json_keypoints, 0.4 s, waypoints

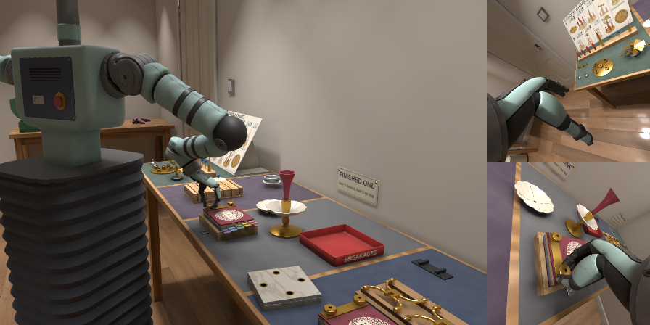R 206 -338 867, 0 0 -100, 15 -99 0, 18, tips 13 24 104, 18 54 105, 3 54 105. L 378 414 1105, 0 0 -100, -100 0 0, 81, tips 13 10 103, 18 -89 104, 3 -90 105. Base. Camera -793 -1026 1289, 85 48 -23, 49 -87 0
{"right": {"points": [205.9, -338.5, 986.7, 203.5, -319.6, 866.8, 209.1, -356.8, 866.7], "thumb": [13.4, 23.6, 104.3], "index": [17.7, 54.1, 105.3], "middle": [3.4, 53.6, 104.6]}, "left": {"points": [378.7, 413.8, 1225.2, 327.9, 413.5, 1105.4, 428.5, 413.5, 1105.0], "thumb": [12.7, 10.4, 103.3], "index": [17.8, -89.1, 104.3], "middle": [3.4, -89.5, 105.2]}, "base": [0.0, 0.0, 0.000]}

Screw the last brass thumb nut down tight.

{"right": {"points": [205.7, -338.9, 986.5, 202.5, -319.6, 866.6, 209.3, -357.7, 866.5], "thumb": [13.6, 22.4, 104.4], "index": [17.2, 55.2, 105.3], "middle": [3.3, 55.0, 104.2]}, "left": {"points": [378.3, 413.5, 1225.4, 328.1, 413.7, 1105.4, 428.7, 413.5, 1105.5]}, "base": [0.2, 0.1, 0.000]}
